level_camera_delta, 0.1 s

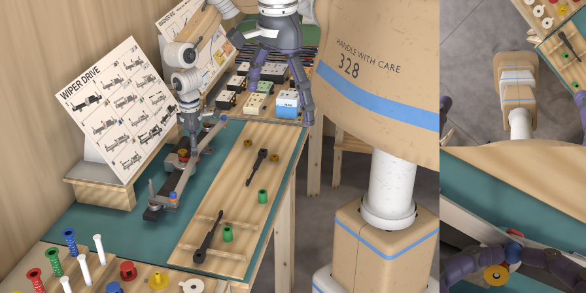R -132 825 1266, 0 100 0, 9 0 -100, 12, tips 0 -15 130, 0 14 131. L 69 389 738, 0 100 0, -54 0 84, 126, tips 0 75 146, 0 -74 147. Base. Camera 915, -4 54 84, 100 7 0

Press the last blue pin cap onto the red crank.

R500501500500500500506t500496500i500504500 L500500500500500500500 B500500500
